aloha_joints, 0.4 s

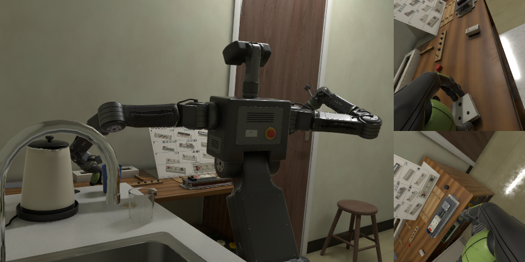R joints 97 125 -72 129 -46 80 -93, 237 -331 350, 14 95 -29, 50 -32 -80, 96, tips 15 -12 123, 21 106 124, 4 106 125, -13 107 122, -28 104 102. L joints 84 96 -118 82 141 -55 -100, 296 528 26, 0 -1 -100, -54 84 0, 46, tips 15 -17 124, 24 -77 125, 7 -78 125, -10 -40 66, -21 -39 59. Torso joints 449. Base. Camera -1300 798 534, 91 -40 -14, -39 -92 6
[1.468, 1.681, -2.057, 1.432, 2.467, -0.953, -1.738, 0.48, 0.015, -0.017, 0.124, 0.024, -0.077, 0.125, 0.007, -0.078, 0.125, -0.010, -0.040, 0.066, -0.021, -0.039, 0.059, 1.688, 2.186, -1.249, 2.253, -0.796, 1.390, -1.620, 1.00, 0.015, -0.012, 0.123, 0.021, 0.106, 0.124, 0.004, 0.106, 0.125, -0.013, 0.107, 0.122, -0.028, 0.104, 0.102, 0.449, 0.000, 0.000, 0.000]

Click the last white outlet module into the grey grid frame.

[1.468, 1.681, -2.057, 1.432, 2.467, -0.953, -1.738, 0.27, 0.016, -0.039, 0.120, 0.023, -0.065, 0.124, 0.006, -0.066, 0.123, -0.010, -0.041, 0.064, -0.021, -0.040, 0.057, 1.688, 2.185, -1.249, 2.253, -0.796, 1.390, -1.620, 1.00, 0.015, -0.012, 0.123, 0.021, 0.106, 0.124, 0.004, 0.106, 0.125, -0.013, 0.107, 0.122, -0.028, 0.104, 0.102, 0.449, 0.000, 0.000, 0.000]
